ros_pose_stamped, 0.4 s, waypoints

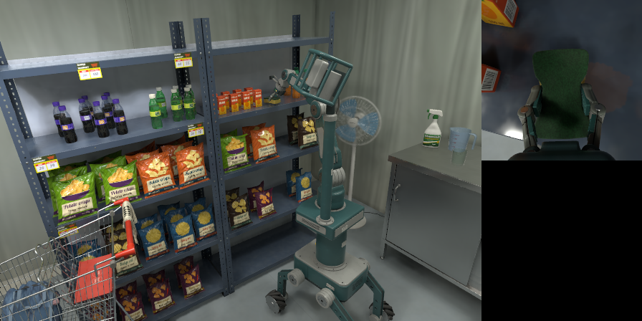R 575 -112 1337, 64 7 -77, 11 -99 0, 42. Base. Camera -872 1311 1782, 72 -57 -39, -64 -77 -6
pose: {position: {x: 0.5749, y: -0.1122, z: 1.3369}, orientation: {x: -0.938, y: -0.052, z: -0.341, w: 0.020}}
gripper: {position: 0.0422}
base: {forward: 0.0000, left: 0.0000, turn_left: 0.000}

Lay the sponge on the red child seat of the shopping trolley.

pose: {position: {x: 0.5043, y: -0.0964, z: 1.3763}, orientation: {x: -0.932, y: -0.051, z: -0.357, w: 0.022}}
gripper: {position: 0.0404}
base: {forward: 0.0001, left: 0.0000, turn_left: 0.000}
